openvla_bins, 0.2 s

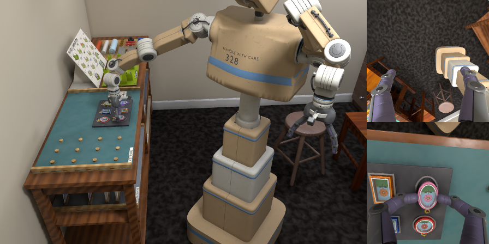R -355 -21 1828, 6 84 54, 7 53 -84, 33, tips 0 -25 130, 0 24 130. L 422 64 1083, 2 82 58, -80 -33 49, 126, tips 0 75 146, 0 -74 147. Base. Camera 1070, -1 -82 -58

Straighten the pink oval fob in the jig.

131 130 131 125 132 124 37 128 128 128 128 128 128 128 127 128 128 128 128 255 128 128 128 128 128 128 128 128 128
